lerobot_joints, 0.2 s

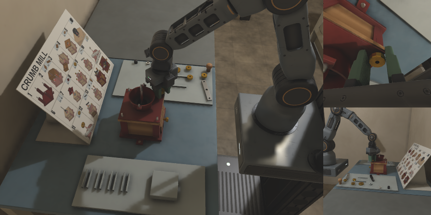R joints 2 18 114 0 48 43, 465 -13 124, 0 0 -100, -70 -71 0, 28. Torso joints 520. Base. Camera 399 614 782, 7 -64 -77, -99 -12 2
{"j1.pos": 1.8, "j2.pos": 18.0, "j3.pos": 114.1, "j4.pos": 0.0, "j5.pos": 47.7, "j6.pos": 43.0, "grip.pos": 30, "t1.pos": 520.4, "forward.pos": 0.0, "left.pos": 0.0, "turn_left.pos": 0.0}

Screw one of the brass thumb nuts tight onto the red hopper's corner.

{"j1.pos": 0.3, "j2.pos": 17.2, "j3.pos": 115.4, "j4.pos": -0.1, "j5.pos": 47.2, "j6.pos": 44.5, "grip.pos": 30, "t1.pos": 520.4, "forward.pos": 0.0, "left.pos": 0.0, "turn_left.pos": 0.0}
